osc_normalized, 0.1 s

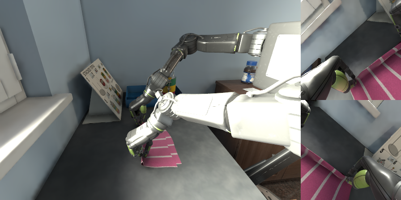R 592 -174 29, -1 0 -100, 100 8 -1, 0, tips 15 37 125, 19 51 126, 6 45 63, -10 43 56, -22 42 51. L 584 41 31, -1 0 -100, -100 3 1, 0, tips 15 -30 124, 18 -44 123, 6 -45 62, -10 -43 56, -22 -42 51. Base. Camera 565 439 420, -5 -91 -41, -100 6 -1

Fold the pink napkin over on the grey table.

[0.018, -0.001, -0.011, 0.000, 0.000, 0.000, 0.99, 0.000, 0.000, 0.000, 0.000, 0.000, 0.000, 0.000, 0.000, 0.000, 0.000, 0.000, 0.000, 0.000, 0.000, 0.000, 0.018, 0.000, -0.011, 0.000, 0.000, 0.000, 1.00, 0.000, 0.000, 0.000, 0.000, 0.000, 0.000, 0.000, 0.000, 0.000, 0.000, 0.000, 0.000, 0.000, 0.000, 0.000, 0.000, 0.000, 0.000]
